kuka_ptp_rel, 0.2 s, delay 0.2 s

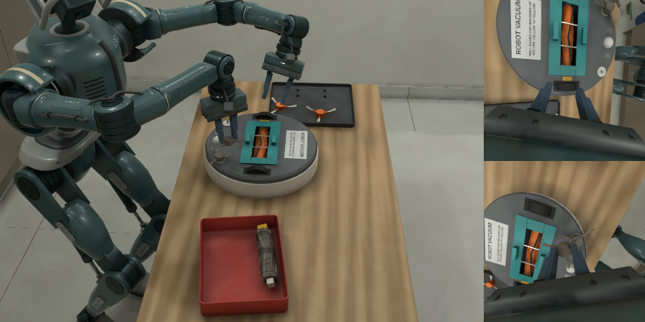R joints 101 10 -92 84 -84 90 -66, 472 17 142, 8 -1 -100, -64 -76 -4, 26. L joints 90 49 -82 78 -68 94 -48, 510 245 140, -14 -38 -92, -97 -13 20, 46. Torso joints 328. Base. Camera 1050 -1088 1036, -35 71 -62, 91 42 -3

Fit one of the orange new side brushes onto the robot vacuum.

R: PTP_REL {A1 -0.29, A2 5.21, A3 -0.81, A4 0.27, A5 -2.08, A6 -0.69, A7 -4.99}
R: GRIP(0.0)
L: PTP_REL {A1 -0.15, A2 2.67, A3 -0.49, A4 2.18, A5 -3.67, A6 0.88, A7 -8.07}
SET_base({forward -0.3, left 0.0, turn_left 0.02})
